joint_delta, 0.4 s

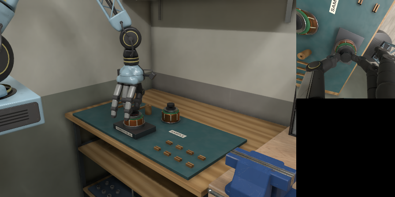R joints -30 34 -33 127 38 29 124, 564 17 118, 0 0 -100, -92 -38 0, 28, tips 0 -27 176, 30 94 177, 0 25 177, -30 94 176. Torso joints 588. Camera -25 -826 497, 59 74 -32, 78 -63 -3

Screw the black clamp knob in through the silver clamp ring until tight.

R505500502499502503497472t500507498i500501500m500489497r500500501
